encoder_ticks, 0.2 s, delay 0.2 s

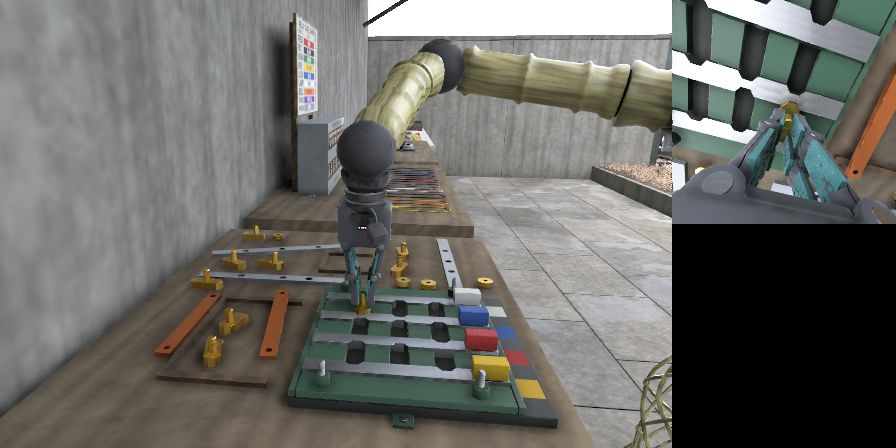R joints 102 30 68 97 97 78 -12, 763 -79 59, -2 -9 -100, 97 -25 0, 11. Torso joints 647. Base. Camera 907 665 373, -13 -96 -26, -99 13 1
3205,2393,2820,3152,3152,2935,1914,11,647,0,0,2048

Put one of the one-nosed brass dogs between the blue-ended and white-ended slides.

3187,2428,2833,3171,3145,2878,1902,0,647,0,0,2048
